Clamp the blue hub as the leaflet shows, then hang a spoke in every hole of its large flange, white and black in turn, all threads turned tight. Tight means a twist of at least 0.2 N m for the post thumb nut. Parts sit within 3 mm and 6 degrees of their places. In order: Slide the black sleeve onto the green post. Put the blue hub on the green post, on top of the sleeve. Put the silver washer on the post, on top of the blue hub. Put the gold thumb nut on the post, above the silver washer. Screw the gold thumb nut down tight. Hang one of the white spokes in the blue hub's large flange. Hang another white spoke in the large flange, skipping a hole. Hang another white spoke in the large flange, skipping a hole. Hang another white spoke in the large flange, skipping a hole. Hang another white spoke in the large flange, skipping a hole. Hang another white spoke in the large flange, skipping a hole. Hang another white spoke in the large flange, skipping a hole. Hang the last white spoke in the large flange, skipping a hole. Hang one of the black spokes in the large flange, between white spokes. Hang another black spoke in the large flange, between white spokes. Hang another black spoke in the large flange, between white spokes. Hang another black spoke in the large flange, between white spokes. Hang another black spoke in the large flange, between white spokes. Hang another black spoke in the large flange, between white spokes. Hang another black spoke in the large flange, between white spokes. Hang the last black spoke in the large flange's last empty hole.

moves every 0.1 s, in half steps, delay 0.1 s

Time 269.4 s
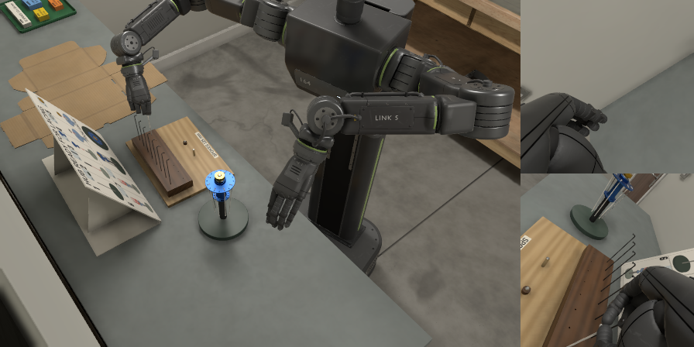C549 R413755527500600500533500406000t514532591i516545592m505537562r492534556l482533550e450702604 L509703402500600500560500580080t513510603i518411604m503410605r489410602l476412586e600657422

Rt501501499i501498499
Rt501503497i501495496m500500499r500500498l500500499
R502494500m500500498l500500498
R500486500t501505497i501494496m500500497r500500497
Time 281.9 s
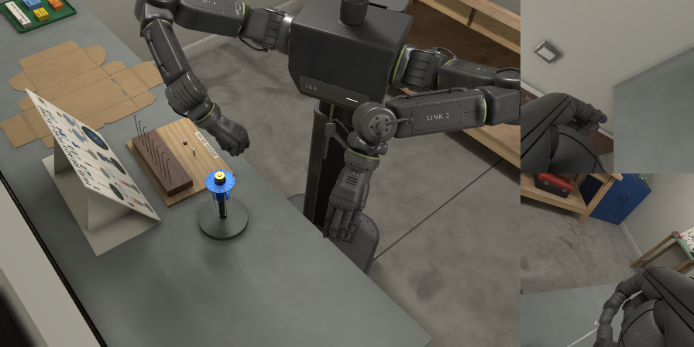C549 R481723456500600500597500477000t515534591i519543592m505538554r491536548l481535544e433666527 L537703394500600500542500591080t513510603i518411604m503410605r489410602l476412586e622657433

R471498535502512500500t501507496i498493496 B500500523
R471500533500512500500t502508495i498493495m500500499l500500499 B500500522
R473498533500510500500t501508495i498493495 B500500521
R475498531500510500500t502508495 B500500520
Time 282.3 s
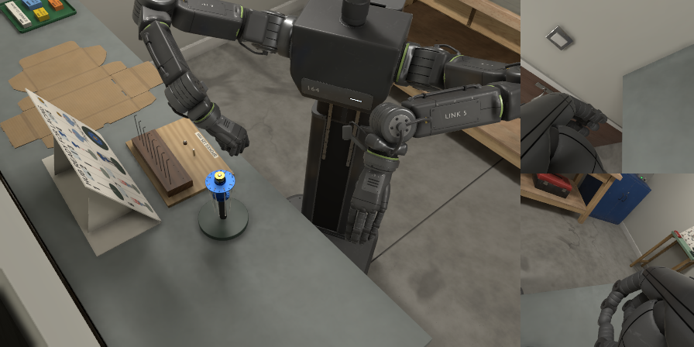C549 R481723456500600500597500477000t514535590i517542591m505538553r492536547l481535543e431669527 L546703393500600500536500593080t513510603i518411604m503410605r489410602l476412586e628657437

R475500529500510502500i501492495 B500500519
R477500525500508500500 B500500517
R481498523500508500500 B500500515
R483498521t502506497i501494496m500501499r500501499l500501499 B500500512
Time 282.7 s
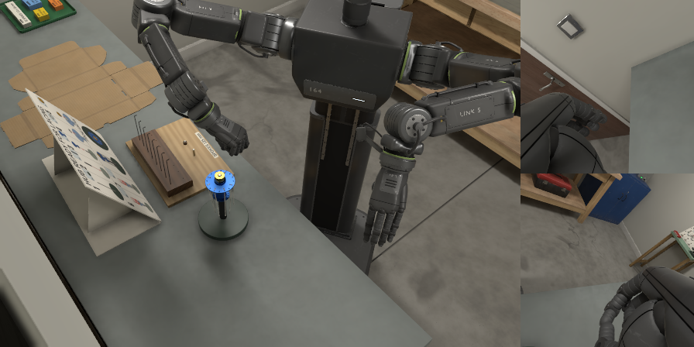C549 R481723456500600500597500477000t514535590i517542591m505538553r492536547l481535543e430671527 L553703393500600500532500595080t513510603i518411604m503410605r489410602l476412586e632657440

R487500518502506500500t501501499i500498498m500500499l500501500 B500500510
R490500514i500498499m500500501r500500501l501500501 B500500509
R492498512500504502500i501499499m500499503r500499502l501499502 B500500507
Rm500499504r500499503l501499503
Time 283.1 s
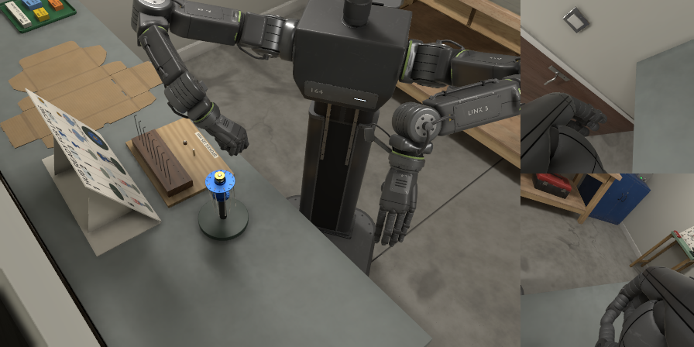C549 R480723456500600500597500477000t513534590i516543592m505538553r492536548l482535543e429673527 L558703393500600500529500596080t513510603i518411604m503410605r489410602l476412586e636657443

R498498506t501501499r500499502
Rm500500502r500499502l500499502
hold
hold
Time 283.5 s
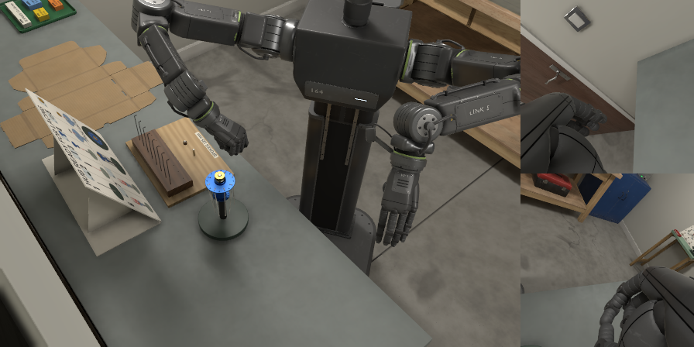C549 R480723456500600500597500476000t514534589i517543591m505537557r492535550l482534546e429673528 L558703393500600500529500596080t513510603i518411604m503410605r489410602l476412586e636657443

R502502502
R502516502500504500500t501501500i500499499m500500501
R500534502500508500500t501498500i500503500m500499503r500500502l501500501
R498550502500510500500t501495501i499507501m500500505r500500503l500500501
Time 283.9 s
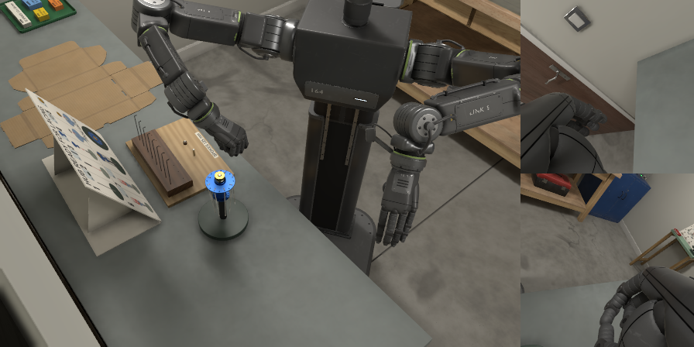C549 R480724456500600500597500475000t514534590i517543591m505537557r492535551l482534546e429673528 L558703392500600500529500596080t513510603i518411604m503410605r489410602l476412586e636657443

R498558502500512500500t500494501i499508501l500500501
R498562500498514500500t500496501m500500503l500500501
R500562500498514500500i499502500r500500502l500500501
R500558502498512500500l500500501
